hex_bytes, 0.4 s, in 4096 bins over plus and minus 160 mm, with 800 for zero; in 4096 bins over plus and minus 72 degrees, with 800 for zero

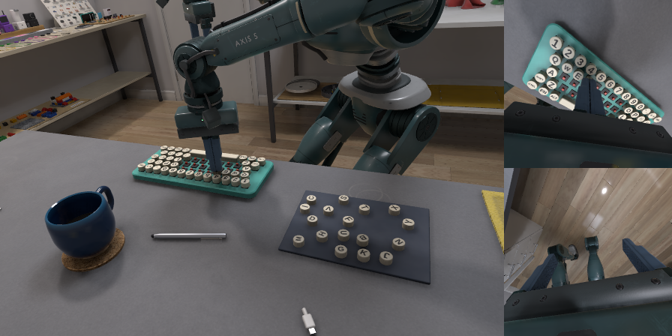R -157 198 984, 0 100 0, -41 0 91, 110. L -108 340 584, -1 100 0, -100 -1 -3, 0. Base. Camera 385, -5 52 85, 99 10 0

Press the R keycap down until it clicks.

8008008008008008000007F780F865800800800FF6800800800
